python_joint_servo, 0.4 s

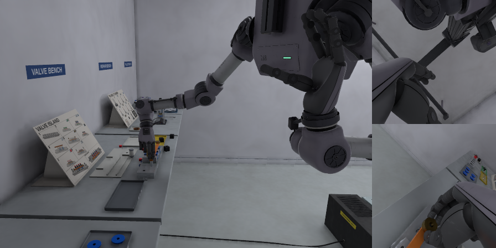R joints 18 38 57 71 -92 -108, 397 -497 86, -1 -2 -100, 7 100 -2, 18, tips 14 30 124, 22 65 125, 5 62 126, -11 40 63, -27 37 57. L joints -40 12 137 7 69 5, 244 277 573, 76 -18 62, 61 -13 -78, 96, tips 15 12 123, 26 -105 124, 5 -106 125, -16 -106 122, -40 -102 103. Torso joints 668. Base. Camera 559 715 545, -26 -94 -24, -96 27 1
right.servo_j([0.306, 0.659, 0.995, 1.232, -1.604, -1.880])
right.gripper.move(0.018)
right.move_thumb(0.014, 0.030, 0.124)
right.move_index(0.022, 0.065, 0.125)
right.move_middle(0.005, 0.062, 0.126)
right.move_ring(-0.011, 0.040, 0.063)
right.move_little(-0.027, 0.037, 0.057)
left.servo_j([-0.701, 0.202, 2.399, 0.130, 1.202, 0.079])
left.gripper.move(0.096)
left.move_thumb(0.015, 0.012, 0.123)
left.move_index(0.026, -0.105, 0.124)
left.move_middle(0.005, -0.106, 0.125)
left.move_ring(-0.016, -0.106, 0.122)
left.move_little(-0.040, -0.102, 0.103)
torso.move(0.668)
base.move(0.000, 0.000, 0.000)

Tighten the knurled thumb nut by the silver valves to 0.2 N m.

right.servo_j([-0.142, 0.796, 1.463, 1.314, -0.903, -0.927])
right.gripper.move(0.003)
right.move_thumb(0.017, 0.044, 0.120)
right.move_index(0.021, 0.056, 0.123)
right.move_middle(0.005, 0.053, 0.122)
right.move_ring(-0.011, 0.040, 0.059)
right.move_little(-0.027, 0.037, 0.055)
left.servo_j([-0.701, 0.199, 2.399, 0.129, 1.202, 0.079])
